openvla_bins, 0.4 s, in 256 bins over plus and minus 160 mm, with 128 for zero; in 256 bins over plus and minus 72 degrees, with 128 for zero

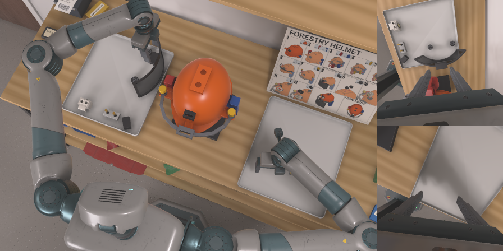R 312 163 1574, 6 32 95, 100 5 -8, 111. L -137 -275 1592, 6 32 95, 40 -88 27, 62. Base. Camera 1657, -6 -32 -95

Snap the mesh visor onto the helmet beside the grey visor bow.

128 128 128 128 128 128 221 128 128 128 128 128 127 123 128 128 128
